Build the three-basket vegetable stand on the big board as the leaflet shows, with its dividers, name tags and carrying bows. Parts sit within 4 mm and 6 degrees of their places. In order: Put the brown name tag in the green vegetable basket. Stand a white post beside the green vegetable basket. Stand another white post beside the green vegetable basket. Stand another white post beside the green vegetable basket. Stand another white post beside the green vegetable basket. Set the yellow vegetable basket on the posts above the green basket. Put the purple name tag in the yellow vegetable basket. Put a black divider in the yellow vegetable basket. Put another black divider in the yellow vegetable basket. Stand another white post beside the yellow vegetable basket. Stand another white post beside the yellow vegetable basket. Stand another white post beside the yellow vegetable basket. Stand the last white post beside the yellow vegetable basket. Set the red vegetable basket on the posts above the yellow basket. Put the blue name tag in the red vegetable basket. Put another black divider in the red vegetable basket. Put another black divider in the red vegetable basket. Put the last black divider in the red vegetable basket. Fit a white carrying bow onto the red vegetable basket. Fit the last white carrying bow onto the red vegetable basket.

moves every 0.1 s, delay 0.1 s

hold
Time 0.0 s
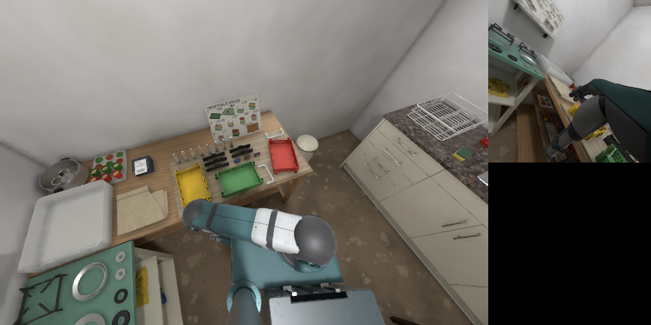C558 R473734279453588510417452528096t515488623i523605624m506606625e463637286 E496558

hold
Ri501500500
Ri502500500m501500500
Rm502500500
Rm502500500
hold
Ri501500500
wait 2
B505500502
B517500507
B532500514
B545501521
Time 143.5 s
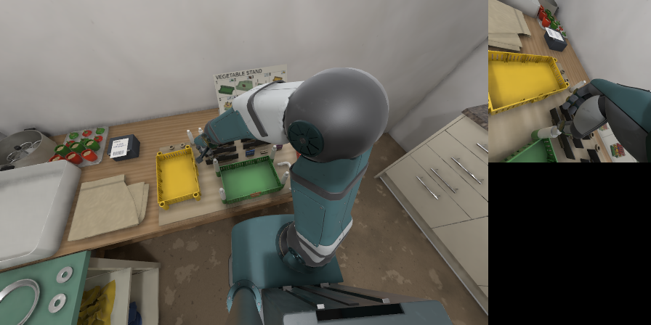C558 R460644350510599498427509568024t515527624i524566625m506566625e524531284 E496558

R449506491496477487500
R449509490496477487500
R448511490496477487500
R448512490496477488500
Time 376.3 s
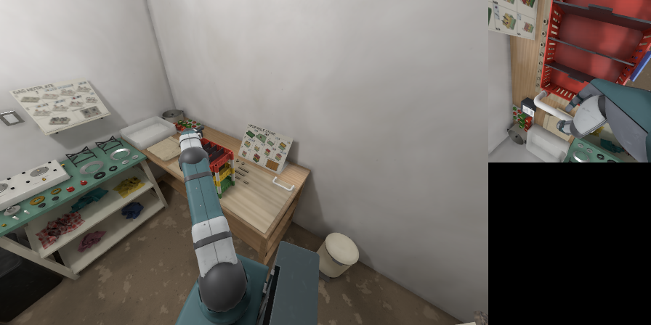C541 R415647479456513589516598493013t516527624i515567625m506544570e460589353 E431541

R504479492m500500502
R508476492499499498500m500500502
R514476492500497495500m500500502
R529481494502493489500
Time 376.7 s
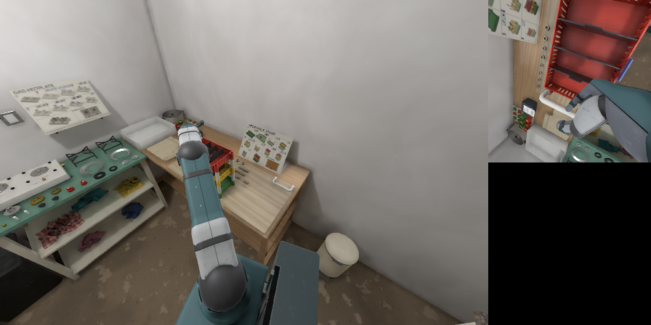C541 R419637475455516588520598493013t516527624i515567625m506544573e462578349 E431541

R545489496504490484500m500500502
R553498498504488482500
R556505500503488481500
R556510502502488481500
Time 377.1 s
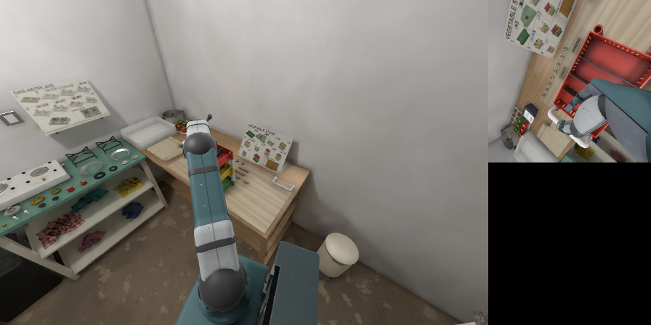C541 R436635473447523582542591502013t516527624i515567625m507544574e469571347 E431541

R555513503501489481500
R555516503500489482500
R554519503500489482500
R552522502500489483500
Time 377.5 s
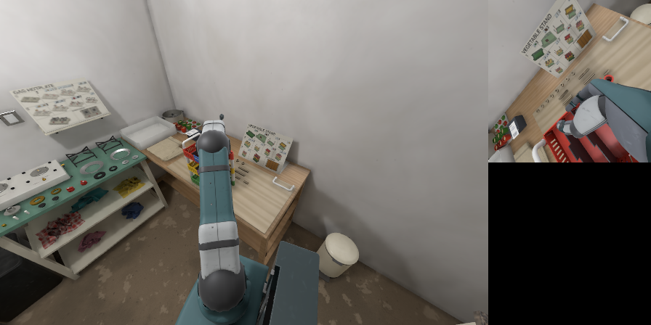C541 R460642474442537573564576513013t516527624i515567625m507544574e478570348 E431541

R550525501499489484500
R548527500499489484500
R547529500499489485500
R546531499499489485500
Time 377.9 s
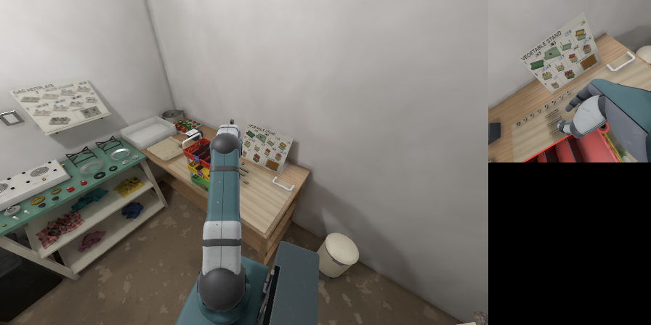C541 R481654474442552562578558524013t516527624i515567625m507544574e487574351 E431541

R545532497498489485500
R544534495498489485500
R542535494499488485500
R540536492499487485500
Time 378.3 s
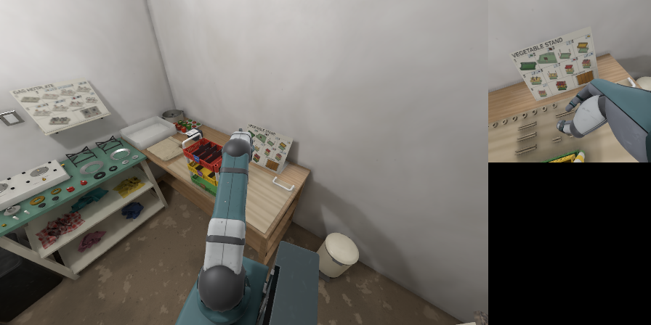C541 R502671472446568549584538539013t516527624i515567625m507544574e497584355 E431541

R539537491499487485500
R538538491498487485500
R538539491498487485500
R537539490498487485500
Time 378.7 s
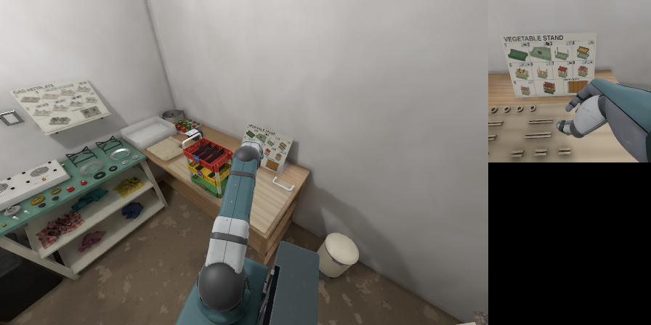C541 R516685469454580539582522552013t516527624i515567625m507544574e502590357 E431541

R537539490498487484500
R537538490497487484500
R536539490496487485500
R535539491496487485500
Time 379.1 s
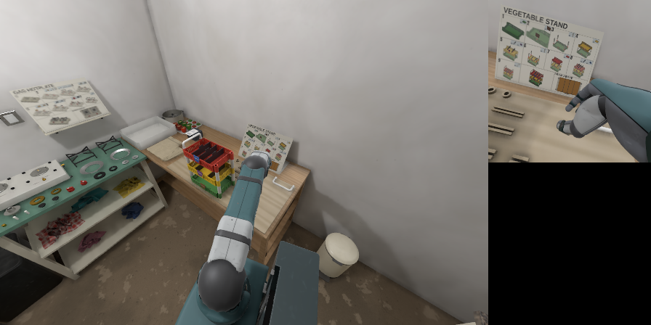C541 R532703464467590527573507568013t516527624i515567625m507544574e510602359 E431541

R534537491497487485500
R528530492498490488500
R521522494498493491500
R511512497499496495500
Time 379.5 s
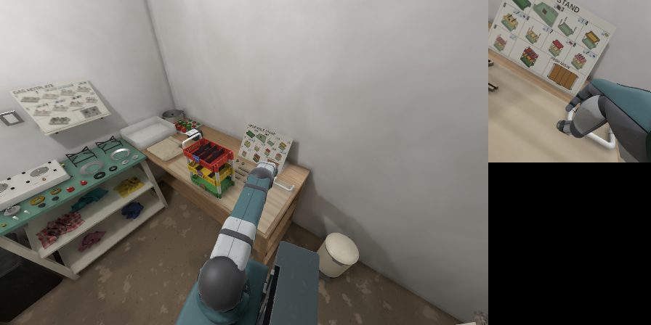C541 R546719460483597517560497580013t516527624i515567625m507544574e516619358 E431541

hold
R501499499
hold
hold
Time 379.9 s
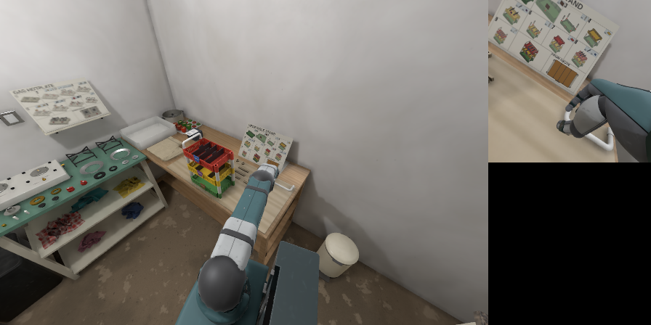C541 R548719460484597517559496580013t516527624i515567625m507544574e517619358 E431541

B499500500
B490500500
R500500500 B475500500
B461500500
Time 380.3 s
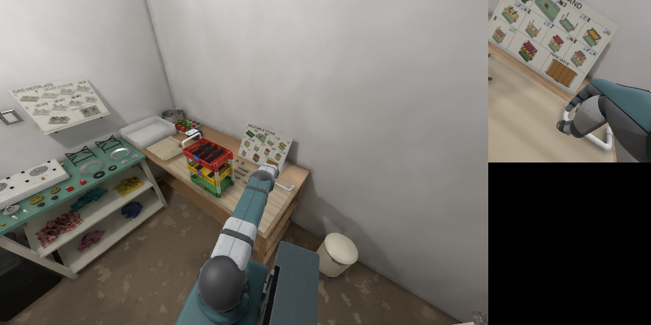C541 R549720459484597517559496580013t516527624i515567625m507544574e517619358 E431541

B455500500
B458500500
B469500500
B486500500
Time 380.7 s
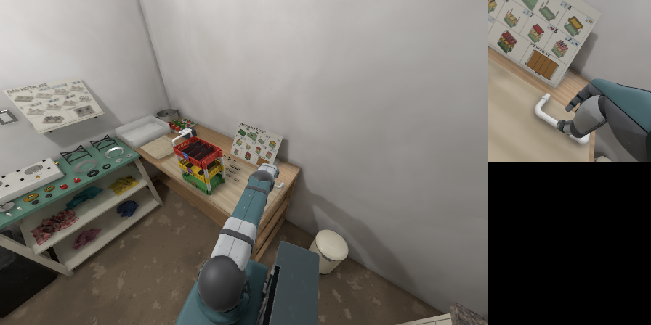C541 R547719460484597517559496580013t516527624i515567625m507544574e516620358 E431541

hold
hold
hold
hold
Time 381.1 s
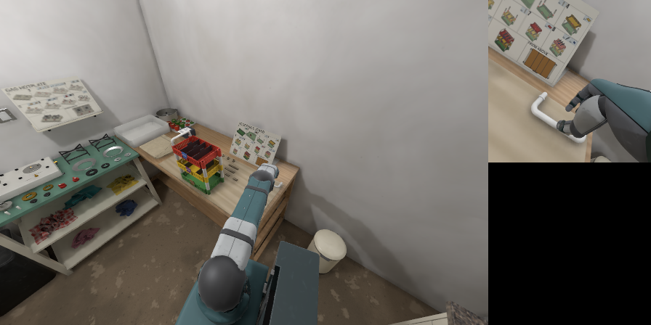C541 R548720460484597517559496580013t516527624i515567625m507544574e518620358 E431541

hold
hold
R500510500
R501519500
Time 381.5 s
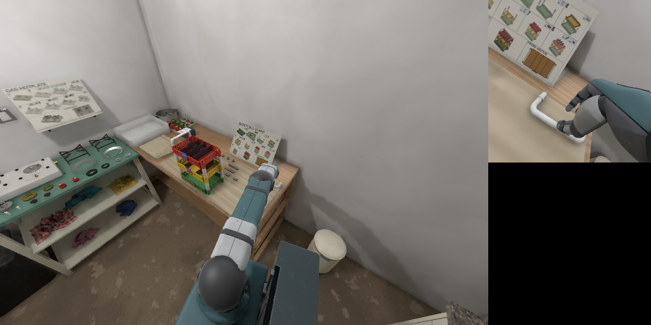C541 R548720460484597517559496580013t516527624i515567625m507544574e517620358 E431541

R501522500
R500520501
R500517500
R500512500
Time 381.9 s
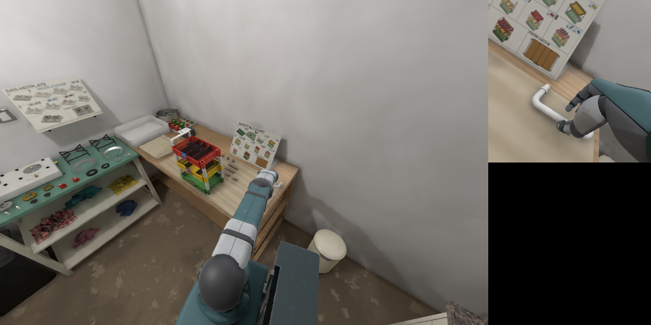C541 R548730460484597517559496580013t516527624i515567625m507544574e517632357 E431541

R500507500
R499502499
R495500494
R491500488
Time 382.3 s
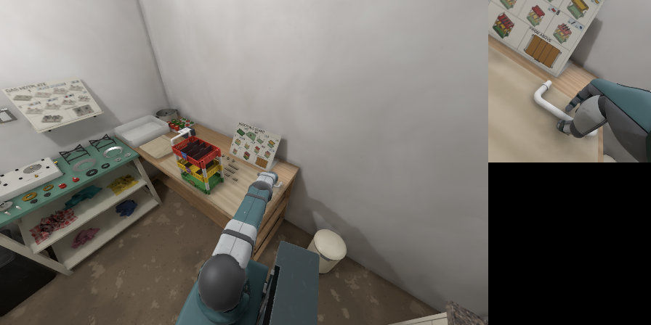C541 R547731459484597517559496580013t515527624i515567625m507544574e516633357 E431541

R488500485500500500500
R486500482500500501500
R481500477
R477500471501500502500
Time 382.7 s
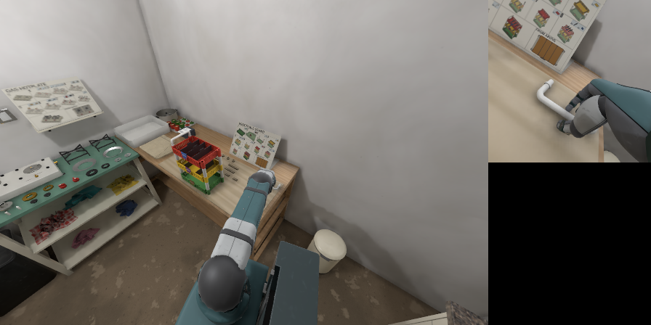C541 R542732452483597518559496580013t516528624i515567625m507544574e516623358 E431541

R474500468501501502500
R473500468501501503500
R473500468502501503500
R472500467502502504500
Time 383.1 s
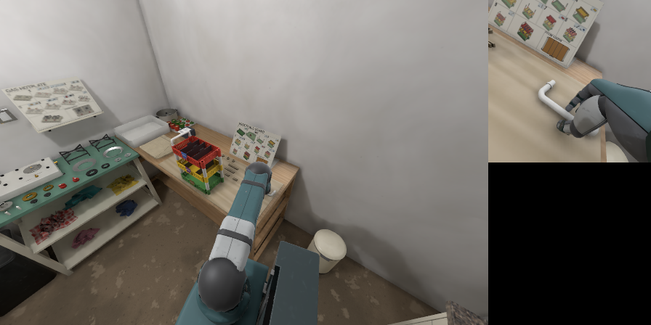C541 R530731437480596521560495579013t516528624i515567625m507544574e513607359 E431541

R472500467502502504500
R472501468502502504500
R473501468502502504500
R472501467503502504500
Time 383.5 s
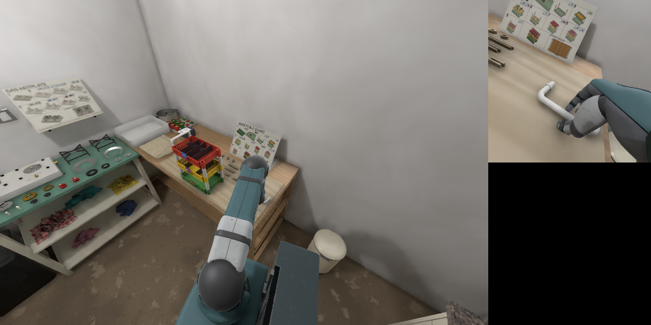C541 R518731422475593525563496577013t516528624i515567625m507544574e509601358 E431541

R472500467503502505500
R472501468503502505500
R472501468504501505500
R472501467504501505500
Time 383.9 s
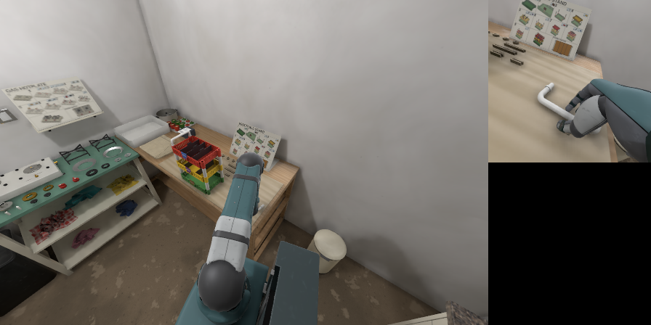C541 R508731410470590530565496576013t516528624i515567625m507544574e506599359 E431541

R472501467504501505500
R473502467504501506500
R474502469504501506500
R477501473504500505500
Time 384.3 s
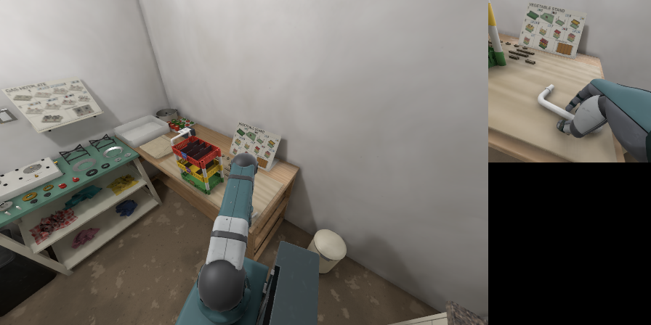C541 R495731394463585537567497574013t516528624i515567625m507544574e499602361 E431541

R483501482504499502500
R490502489503498500500
R494502494503498499500
R496501495503498498500
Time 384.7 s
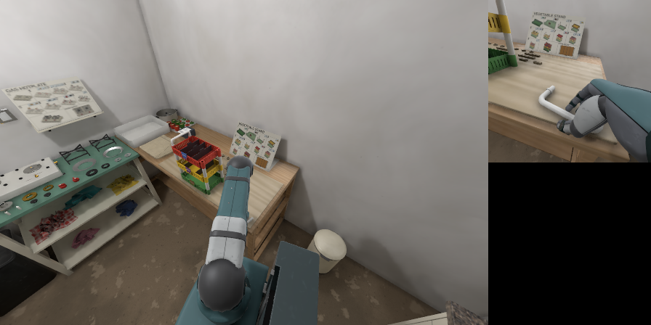C541 R490732389461583541565494575013t516528624i515567625m507544574e496606362 E431541

R497501496503498498500
R498501498503498498500
R498502499503498498500
R499502499502498498500
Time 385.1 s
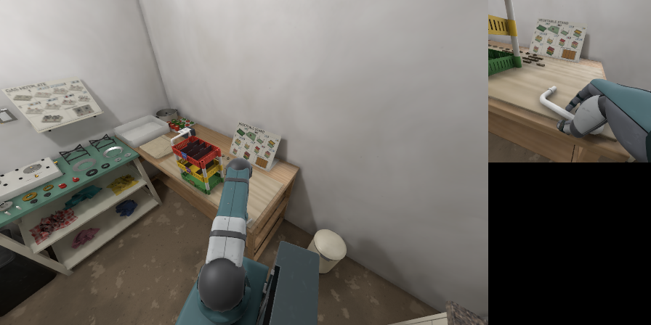C541 R489732388462582543563489577013t516528624i515567625m507544574e496608362 E431541

R499501499503498497500
hold
R500501500501499499500
R500501500
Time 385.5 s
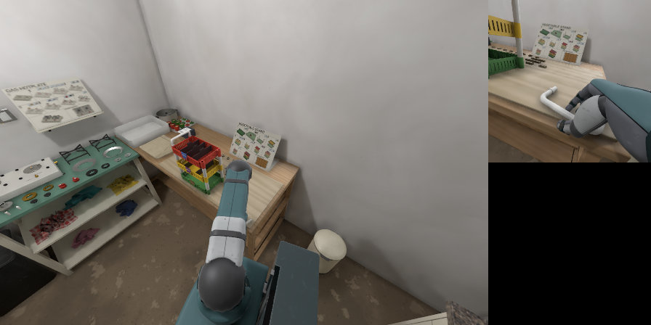C541 R489733387464582545561485578013t516528624i515567625m507544574e495610362 E431541

hold
hold
R500500501499501501500
R500499503497502503500i500499500
R499499505496502503500
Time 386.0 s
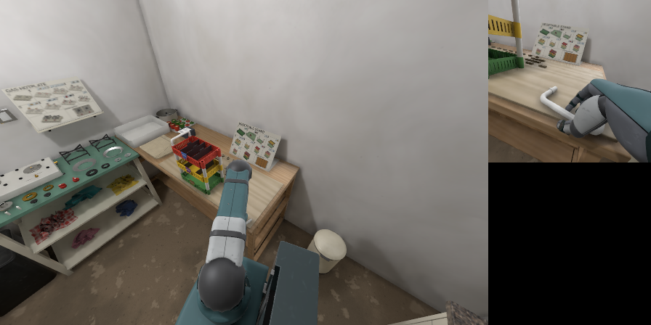C541 R489733388463582544562487577012t516528624i515566625m507544574e495609362 E431541

R499498505496502503500
R499498505496502503500
R499499505496502503500
R497499507497501503500
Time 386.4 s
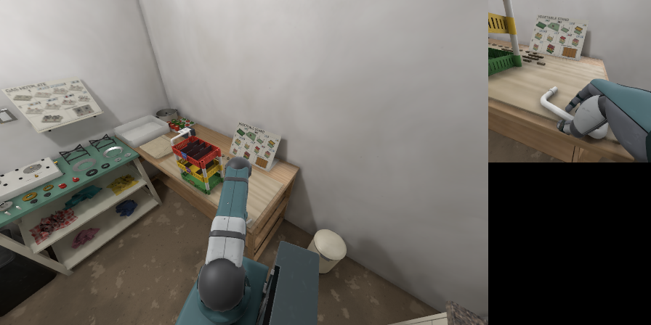C541 R489732389460583540564493576012t516528624i515566625m507544574e495606362 E431541

R494499509498500502500
R491499512499498501500
R489500514500497500500
R489500515500497500500
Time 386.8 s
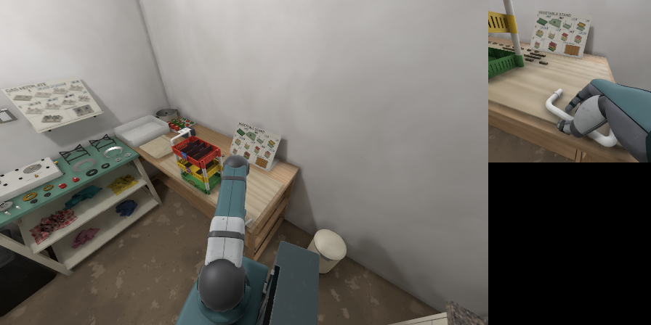C541 R486732394458582538563497577012t516528624i515566625m507544574e493604362 E431541

R489500512500497500500
R490499505500497500500
R491500497
R492500494500498500500
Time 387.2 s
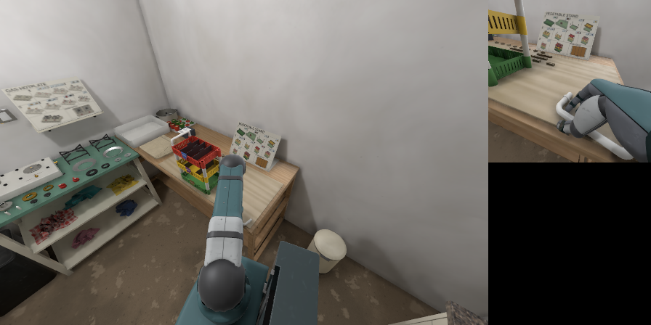C541 R481732397457583536560497580013t515527624i515566625m507544574e490603362 E431541

R492500493500498500500
hold
R499500498
R505500497501501499500
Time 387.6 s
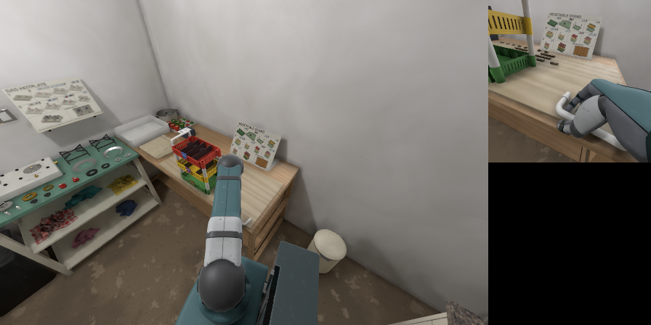C541 R479732395456583535559497581013t515527624i515566625m507544574e488604362 E431541

R510501495502501499500
R513501491503502498500
R513501488504501497500
R511502488504501497500
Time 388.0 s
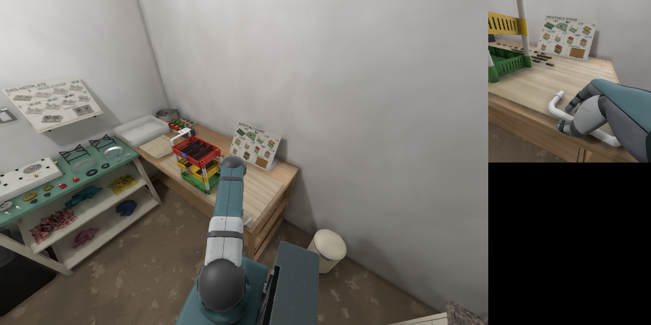C541 R483732392458582539560493580013t515527624i515566625m507544574e490605362 E431541

R509502491504500497500
R507502493504500497500
R505502494503500497500
R503501496502500499500
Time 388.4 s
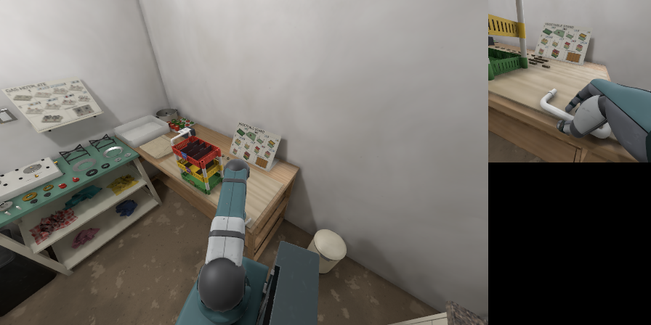C541 R487733389462582544560485579013t515527624i515566625m506544574e493609362 E431541

Ri500501500
R500501500
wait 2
R500500499t500505500i500496500
R501500498
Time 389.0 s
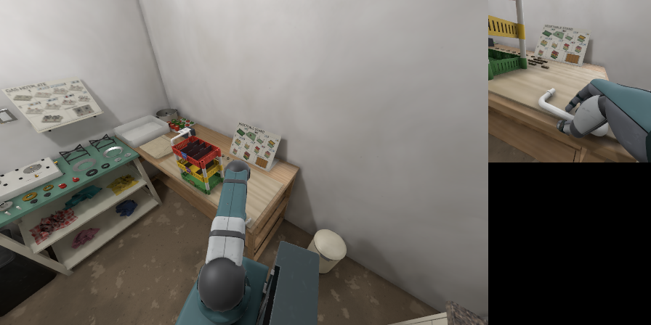C541 R487733388463581545560484579013t515527624i516566625m506544575e494611363 E431541

Ri500495500
R501501500500500500500t500504500i500495500
R500501500t499504500i500494500
Ri500493500
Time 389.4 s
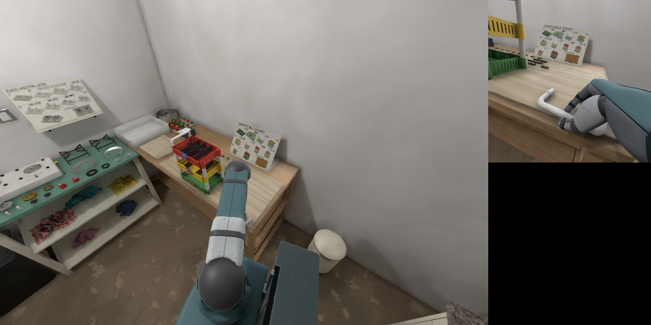C541 R488733388463581545560483578005t516533624i516562626m506544575e494611363 E431541

Rt500504500i501492499
Rt500501499i500494498
Rt501505498i501491497m500500498
Rt501507498i501490497m500500497
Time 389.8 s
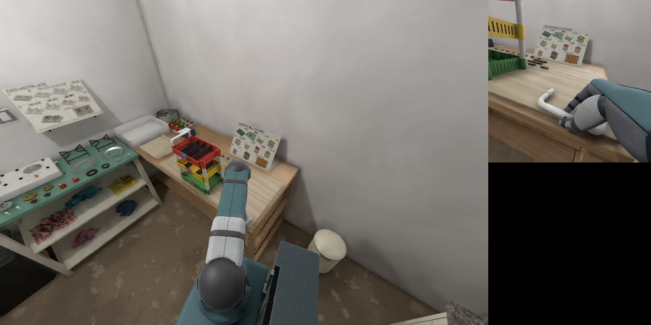C541 R488732388463581545560483578003t515534625i516561627m506544575e494611363 E431541

Rm500500497
Rm500500497
Rm500500497
Rm500500497
R500501500
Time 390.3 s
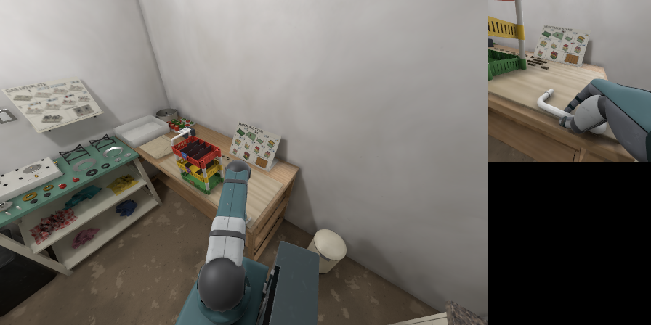C541 R488732388463581545560483578002t515535624i516560626m507544570e494611363 E431541

R500494501m500500497
R501486502
R504477506500501501500t500505499i501493498m500500497
R505471511500503502500t500503499i501495498m500500499
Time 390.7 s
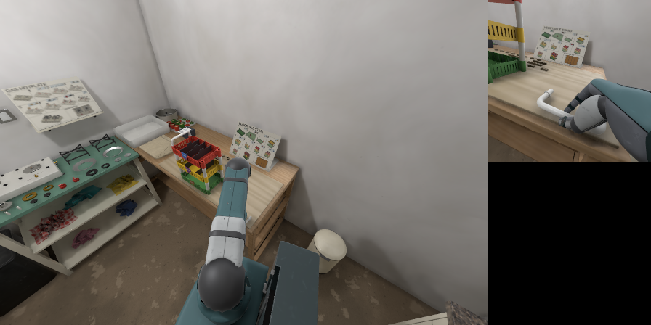C541 R489727389463581545561484578002t515534625i516559626m507544566e495605362 E431541

R502463517500505507500t500504499
R498457521500507512500m500499502
R493455524499509517500
R489457524499510520500
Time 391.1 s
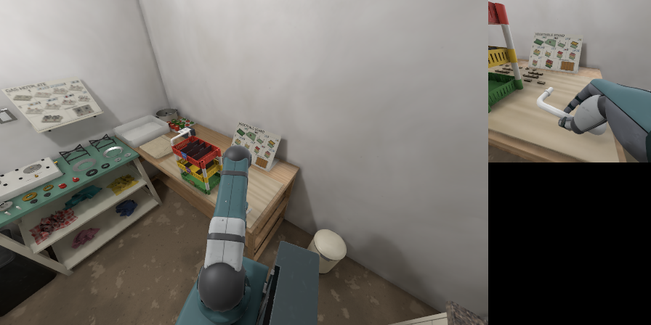C541 R488712396457576548568492573003t515534625i516559626m507544567e494591358 E431541

R486460524499511521500t501506498
R485463524499511521500t501507498
R484464524499511521500i501494499m500501499
R484464523499511521500t501507498i501493498
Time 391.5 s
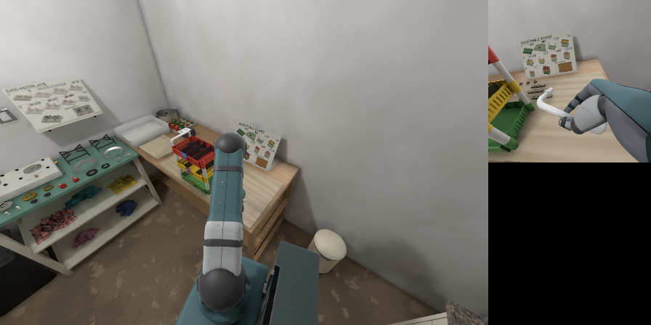C541 R482694407444561555578517560002t515534624i516560626m507544568e490574350 E431541

R484465522498511520500i501492498m500501498
R484466522498511520500
R483466522498512521500m500500498
R483466522497512521500
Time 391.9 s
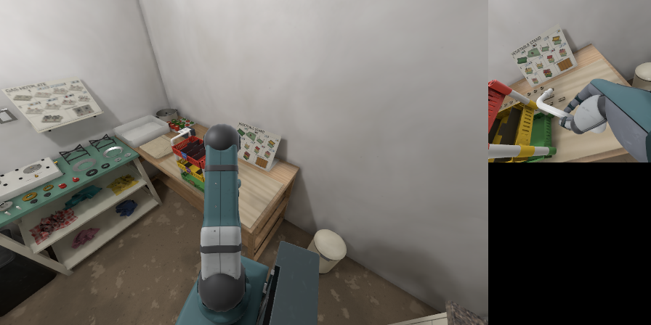C541 R474676419438542566577546544002t515535624i516559626m507545565e485560340 E431541

R482465522497512520500
R482465522497512520500
R482466523496512520500
R482466523495512519500
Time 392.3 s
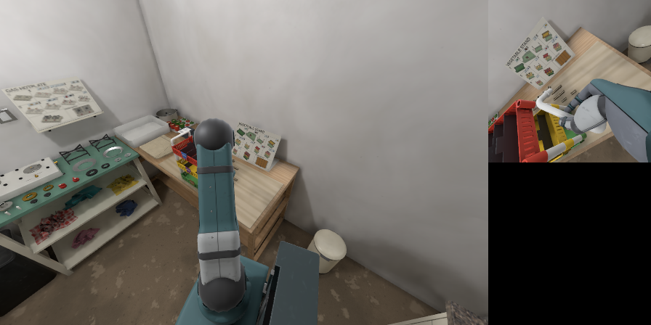C541 R466661429440527575566570527002t515535624i516559626m507545565e482554333 E431541

R482466522495512519500
R481467522496513519500
R481468522496513519500
R480470523495513519500
